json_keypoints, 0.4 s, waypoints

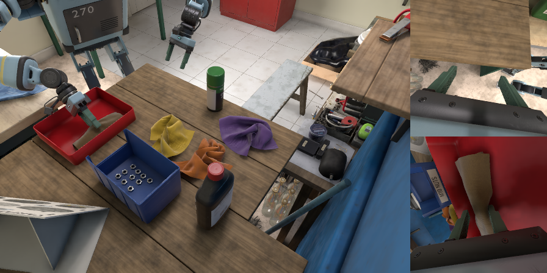R 607 -241 40, 72 22 -66, -63 -19 -75, 39. L 432 199 38, 12 -55 -83, -98 -20 -1, 88. Base. Camera 1390 -309 750, -54 38 -75, 58 81 -1
{"right": {"points": [521.3, -267.8, 118.9, 626.1, -235.6, 61.9, 588.5, -246.8, 17.4]}, "left": {"points": [417.5, 265.0, 136.8, 379.0, 188.3, 37.2, 484.4, 210.0, 37.9]}, "base": [0.0, 0.0, 0.000]}

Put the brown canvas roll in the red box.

{"right": {"points": [499.7, -274.9, 135.5, 605.3, -242.2, 79.4, 565.7, -253.8, 32.7]}, "left": {"points": [417.2, 264.9, 137.0, 378.8, 188.2, 37.3, 484.2, 209.9, 38.1]}, "base": [-0.1, 0.2, 0.000]}
